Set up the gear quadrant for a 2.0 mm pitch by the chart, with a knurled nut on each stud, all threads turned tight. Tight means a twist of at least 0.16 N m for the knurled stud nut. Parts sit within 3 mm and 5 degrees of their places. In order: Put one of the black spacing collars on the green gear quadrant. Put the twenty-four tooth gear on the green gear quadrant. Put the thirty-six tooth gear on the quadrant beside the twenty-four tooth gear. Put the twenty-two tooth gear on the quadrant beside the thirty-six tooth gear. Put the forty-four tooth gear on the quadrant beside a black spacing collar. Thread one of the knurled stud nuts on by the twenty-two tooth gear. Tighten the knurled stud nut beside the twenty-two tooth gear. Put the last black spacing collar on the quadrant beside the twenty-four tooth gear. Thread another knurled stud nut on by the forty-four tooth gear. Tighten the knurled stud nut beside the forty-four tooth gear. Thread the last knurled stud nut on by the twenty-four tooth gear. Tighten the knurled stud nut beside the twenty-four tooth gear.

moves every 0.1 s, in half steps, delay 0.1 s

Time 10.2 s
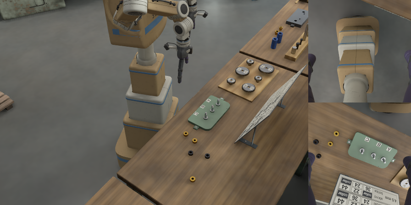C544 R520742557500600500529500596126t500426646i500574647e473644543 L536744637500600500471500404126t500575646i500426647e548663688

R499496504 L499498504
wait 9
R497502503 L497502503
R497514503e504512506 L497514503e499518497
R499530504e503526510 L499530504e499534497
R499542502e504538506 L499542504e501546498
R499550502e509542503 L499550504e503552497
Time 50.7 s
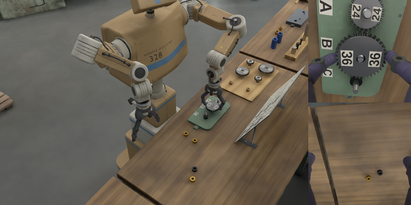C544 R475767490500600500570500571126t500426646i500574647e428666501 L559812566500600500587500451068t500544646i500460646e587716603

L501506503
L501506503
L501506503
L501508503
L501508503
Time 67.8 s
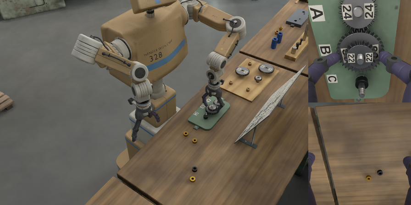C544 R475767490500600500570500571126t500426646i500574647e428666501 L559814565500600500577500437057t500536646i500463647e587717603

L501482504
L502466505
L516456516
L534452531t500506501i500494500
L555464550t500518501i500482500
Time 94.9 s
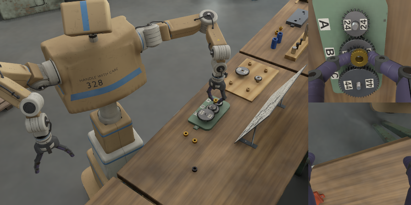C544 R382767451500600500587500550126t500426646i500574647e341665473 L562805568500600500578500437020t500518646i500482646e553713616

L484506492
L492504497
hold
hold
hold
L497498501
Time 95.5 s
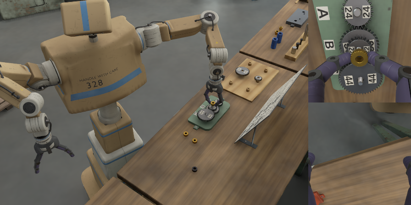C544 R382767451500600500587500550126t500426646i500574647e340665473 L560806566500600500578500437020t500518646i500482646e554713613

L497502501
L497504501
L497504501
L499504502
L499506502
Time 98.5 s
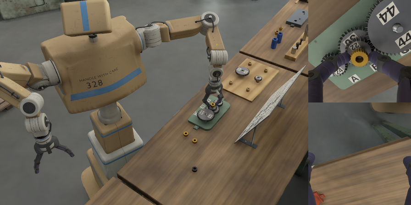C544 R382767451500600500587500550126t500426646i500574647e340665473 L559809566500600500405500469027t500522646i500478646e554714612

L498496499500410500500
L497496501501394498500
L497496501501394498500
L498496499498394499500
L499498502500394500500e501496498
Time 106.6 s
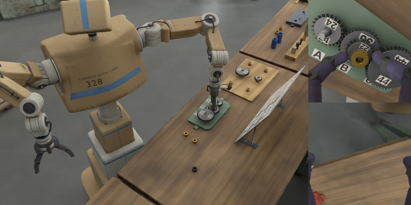C544 R382767451500600500587500550126t500426646i500574647e341664473 L559810566500600500503500400035t500526646i500475647e554715612

L499496502500390500500
L499496502501392498500
L497496501501394498500
L496498499500394500500
L497498501500394500500
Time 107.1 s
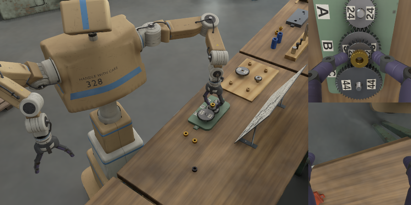C544 R382767451500600500587500550126t500426646i500574647e341664473 L559810566500600501587500451035t500526646i500475647e554716613

L497496501500394500500
L497496501500394500500e503496499
L497498501500392500500
L498496499500394500500
L497496501500392500500
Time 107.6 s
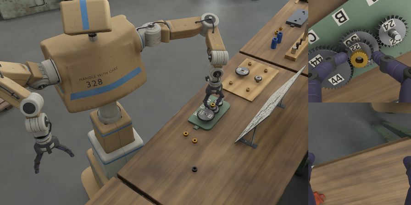C544 R382767451500600500587500550126t500426646i500574647e341665473 L559810566500600501588500548035t500526646i500475647e554716613

L497498501501394498500
L497498501501392498500
L497496501500392500500
L499496502498392499500
L499498502498394499500e503496499
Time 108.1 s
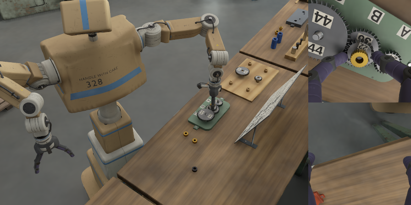C544 R382767451500600500587500550126t500426646i500574647e341665473 L559810566500600501506499600035t500526646i500475647e554717613

L497498501500392500500
L498496499500392500500
L497496501500394500500t500495500i500506500
L497496501500396500500
L497498501500400500500t500495500i500506500
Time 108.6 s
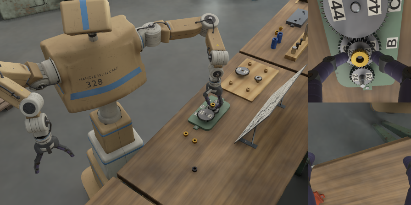C544 R382767451500600500587500550126t500426646i500574647e341665473 L559810566500600500419500558030t500523646i500477647e554717613

L497498501500436500500t500495500i500506500
L497496501500476500500t500495500i500506500
Lt500497499i500506498
Lt500490496i500516493
Lt500483492i500526487
Lt500481491i500529485
L497496501499508497500t500480492i500529486
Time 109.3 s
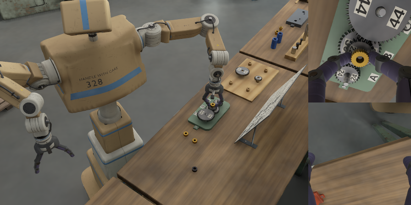C544 R382767451500600500587500550126t500426646i500574647e341665473 L559810566499600501403499522020t500519646i500483647e554717613

L497496501498546499500t500481492
L497496501500588500500
L497496501500608500500
L497496501500610500500e504494495
L497496501500610500500
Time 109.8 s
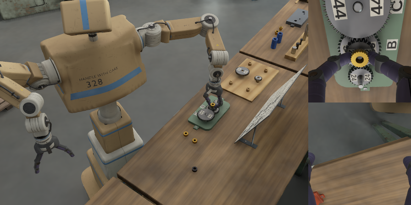C544 R382767451500600500587500550126t500426646i500574647e341665473 L559810566500600500429500570019t500518645i500483646e554717613

L497496501500608500500
L497496503500608500500
L497496503500608500500
L497496503501610498500
L497496503501608498500
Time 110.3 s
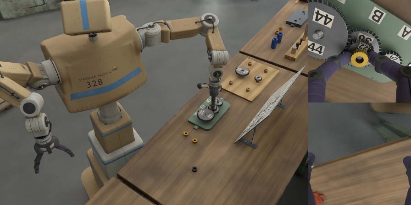C544 R382767451500600500587500550126t500426646i500574647e341665473 L559810566500600500515500599019t500518645i500483647e554717613

L497496501502612501500
L499494502502612501500
L499494504500608500500e503494497
L499496504500610500500
L499496502500612500500
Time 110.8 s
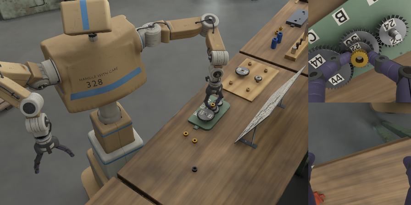C544 R382767451500600500587500550126t500426646i500574647e341665473 L559810566500600500596500528019t500518645i500483647e554716613

L499496502501610498500
L499494502499608497500
L499494502500610500500
L499496502500610500500
L499494502500608500500
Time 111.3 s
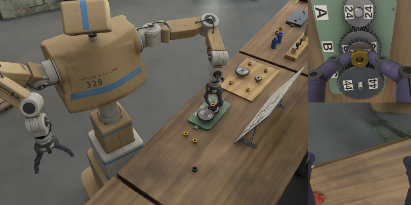C544 R382767451500600500587500550126t500426646i500574647e341665473 L559810566500600501572501430019t500518645i500483647e554716612

L499494502498612499500e503494499
L499496502498608499500
L499494502500610500500
L499494502500610500500
L500494500498608499500
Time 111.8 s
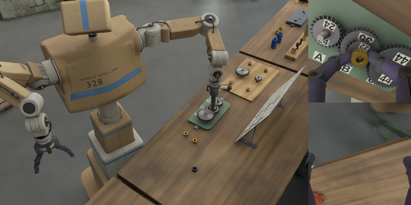C544 R382767451500600500587500550126t500426646i500574647e341665473 L559810566499600501476500403019t500518646i500483647e554716612

L497494501498608499500
L497494501501600498500
L498494499500582500500
L498494499500550500500
hold
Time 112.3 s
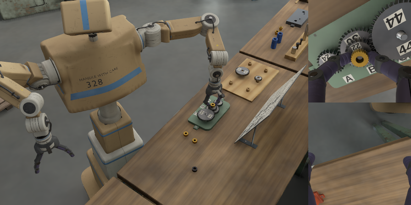C544 R382767451500600500587500550126t500426646i500574647e341665473 L559810566500600501410500456019t500518646i500483647e554716612

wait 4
L497492501
hold
hold
L498492499500502500500t500485494i500522490
L498492499500504500500t500495498i500508497
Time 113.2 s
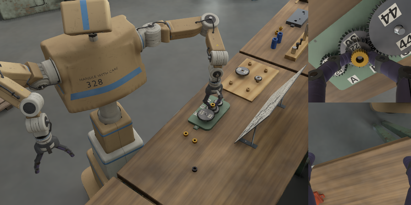C544 R382767451500600500587500550126t500426646i500574647e341665473 L559810566500600501405500468019t500518646i500483647e554716613

Lt500501500i500499500
Lt500503500i500497500
L496494501500492500500t500504500i500495500
L496496501500476500500t500507500i500492500
L497498501500442500500t500504500i500494500
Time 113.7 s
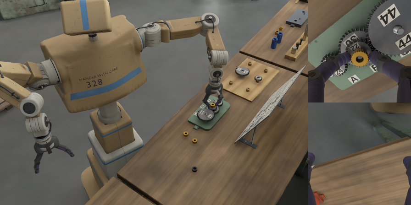C544 R382767451500600500587500550126t500426646i500574647e341665473 L559809566500600500405500469025t500521646i500480647e554716612

L499498502500410500500i500497500
L497498501500396500500
L497496501501392498500
L497496501501392498500
L497496501500394500500
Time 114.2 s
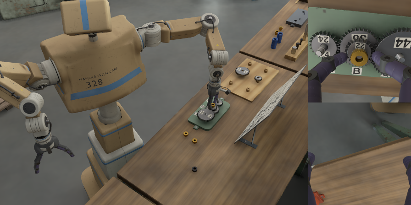C544 R382767451500600500587500550126t500426646i500574647e341665473 L559809566500600500448500415036t500526646i500474647e554716613

L497498501500392500500
L497498501500396500500
L497496501500394500500
L499496502501394498500
L499496502501394498500e504494495
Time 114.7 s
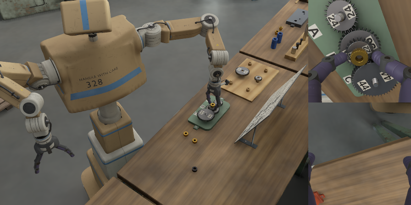C544 R382767451500600500587500550126t500426646i500574647e341665473 L559809566499600500554501416036t500526646i500474647e554717613

L497498501500394500500
L498498499500396500500
L497498501500394500500
L497496501500392500500
L497496501500396500500
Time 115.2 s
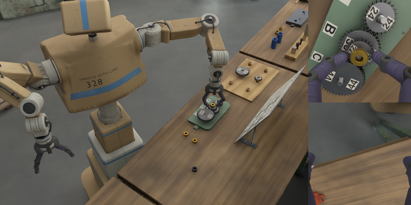C544 R382767451500600500587500550126t500426646i500574647e341665473 L559809566500600500600500501036t500526646i500474647e554717613

L497496501500394500500
L497498501501394498500
L497498501501392498500
L497496501500392500500
L497496501498394499500
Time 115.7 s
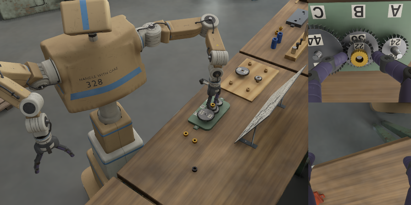C544 R382767451500600500587500550126t500426646i500574647e341665473 L559809566500600501553499585036t500526646i500474647e554717613

L497498501498394499500
L497496501500392500500e503494497
L497496501500392500500
L498496499500394500500
L497498501500394500500t500495500i500506500
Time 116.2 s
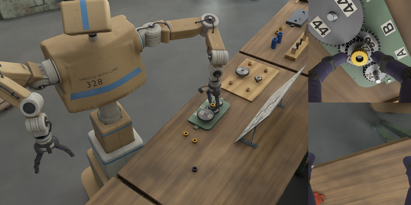C544 R382767451500600500587500550126t500426646i500574647e341665473 L559809566500600500456500590036t500526646i500474647e554717613

L497498501500394500500
L497498501500400500500t500495500i500506500
L497496501500436500500t500495500i500506499
L497496501501474498500t500495500i500506499
Lt500498500i500501499
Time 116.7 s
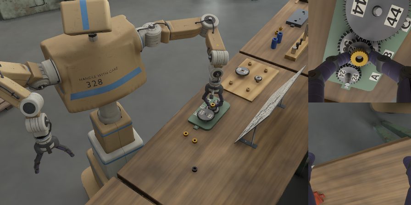C544 R382767451500600500587500550126t500426646i500574647e341665473 L559809566499600501403499525024t500520646i500480647e554718613

L497496501498500499500t500493497i500511496
Lt500486494i500522491
Lt500481491i500530486
Lt500482492
Lt500482492
L497496501
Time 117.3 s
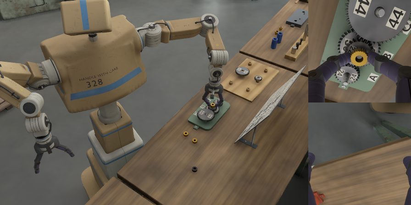C544 R382767451500600500587500550126t500426646i500574647e341665473 L559809566500600500402500522019t500518645i500482646e553718613

L497498501
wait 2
L497498501500546500500t500478490i500533483
L497498501500592500500t500472485i500541475
L497496501500608500500i500542474
L497496501500610500500t500471485
L497496501500610500500
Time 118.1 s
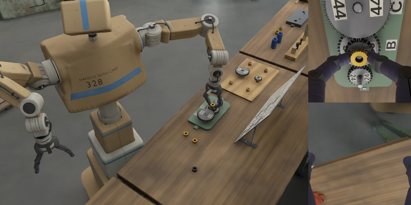C544 R382767451500600500587500550126t500426646i500574647e341665473 L559809566500600500428500570018t500517645i500482646e553718614

L497496501500610500500t500472485i500542474e504494493
L497496501500608500500
L497496501500610500500
L497496501501612498500
L497496501501612498500
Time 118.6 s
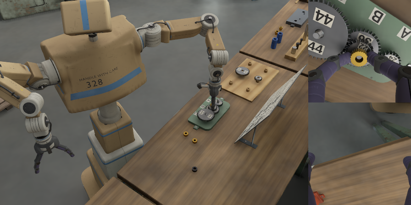C544 R382767451500600500587500550126t500426646i500574647e341665473 L559810566500600500524500597018t500517645i500482646e553717613

L497496501502610501500
L497496501502612501500
L497496501500610500500
L497496501500610500500
L497496501500610500500
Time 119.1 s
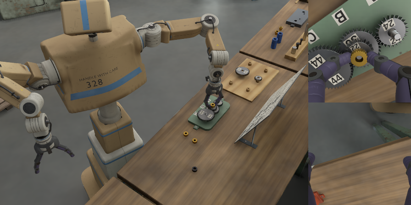C544 R382767451500600500587500550126t500426646i500574647e341665473 L559810566500600500596500528018t500517645i500482646e554717613

L497496501500612500500
L497496503500608500500e503492497
L497496503498608499500
L497496501498610499500
L497496501501610498500
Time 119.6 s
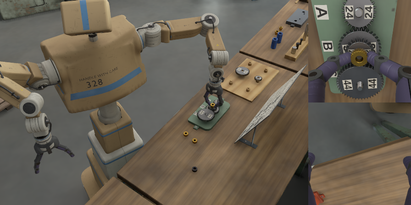C544 R382767451500600500587500550126t500426646i500574647e341665473 L559810566499600500573501431018t500517645i500482646e554716613

L497496503501610498500
L497496503500606500500
L499496502500578500500
L499496502500550500500
L497494501500536500500
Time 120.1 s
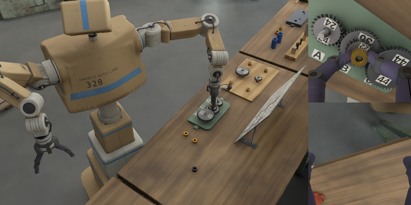C544 R382767451500600500587500550126t500426646i500574647e341665473 L559810566500600501487501401018t500517645i500483646e554717613

L499494502500534500500
L499496502500534500500
L499496504498532499500
L499494502498534499500
L499494502500534500500
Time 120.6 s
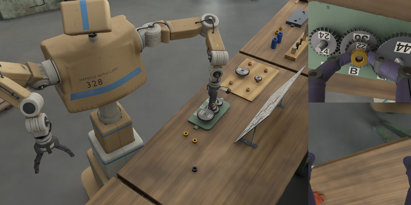C544 R382767451500600500587500550126t500426646i500574647e341665473 L559810566500600500455500411018t500517645i500483646e554717613

L499496502500534500500
L499496502500532500500
L499494502500526500500
L497498501500494500500
hold
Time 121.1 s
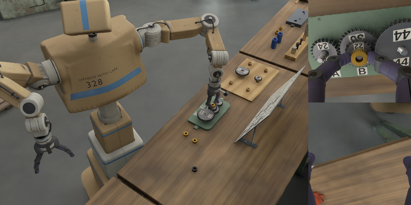C544 R382767451500600500587500550126t500426646i500574647e341665473 L559810566500600500431500428019t500517645i500483646e554717613

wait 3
Lt500478490i500533483
L497496501t500492497i500512496
Lt500501500i500499500
Lt500503500i500497500
Lt500505500i500496500
Lt500506500i500495500
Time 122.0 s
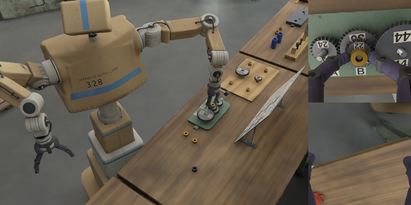C544 R382767451500600500587500550126t500426646i500574647e341665473 L559810566500600500436500423023t500520646i500480647e554717613

Lt500504500
hold
Li500499500
hold
L499496502
L499494502500496500500
L497494501500484500500
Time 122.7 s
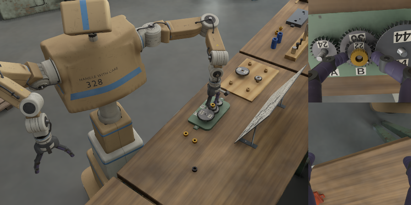C544 R382767451500600500587500550126t500426646i500574647e341665473 L559810566500600500436500423033t500525646i500475647e554717613

L498494499500454500500
L497494501501426498500
L497494501501416498500
L497494501500410500500
L498492499500412500500
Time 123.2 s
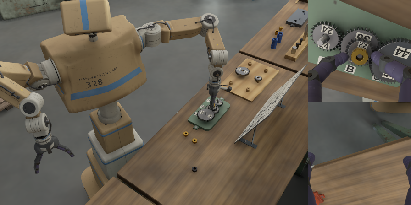C544 R382767451500600500587500550126t500426646i500574647e341665473 L559809566500600501480501402033t500525646i500475647e554717613

L497494501500420500500
L497496501500448500500
L497496501500482500500
hold
hold
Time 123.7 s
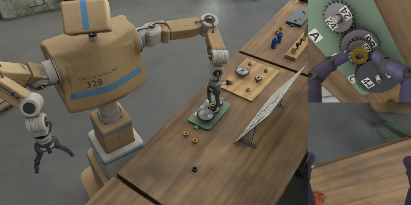C544 R382767451500600500587500550126t500426646i500574647e341665473 L559808566499600500536501407033t500525646i500475647e553717613

hold
hold
hold
L498498499
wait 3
Re500510506 L496486494t500503501i500497500e501510496
L491474482
